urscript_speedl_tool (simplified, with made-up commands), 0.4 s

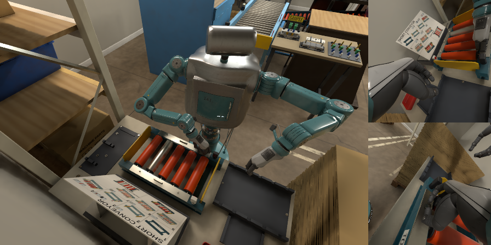R 107 867 528, 1 100 -1, 79 -1 -62, 6, tips 16 32 106, 21 62 108, 6 45 71. L 304 694 340, -1 100 0, 89 1 45, 20, tips 15 -29 125, 21 -64 125, 4 -64 125. Base. Camera 941, 1 76 65, 100 -1 0

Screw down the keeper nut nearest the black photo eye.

right: speedl(in_tool([0.000, 0.000, 0.000, 0.00, 0.00, 0.00]), a=5)
right: rq_move(255)
right: set_thumb([-0.005, 0.014, -0.002])
right: set_index([-0.001, -0.019, -0.002])
right: set_middle([0.000, 0.000, 0.000])
left: speedl(in_tool([0.000, 0.000, 0.000, 0.00, 0.00, 0.00]), a=5)
left: rq_move(202)
left: set_thumb([0.000, 0.000, 0.000])
left: set_index([0.000, 0.000, 0.000])
left: set_middle([0.000, 0.000, 0.000])
set_base([0.000, 0.000, 0.000])
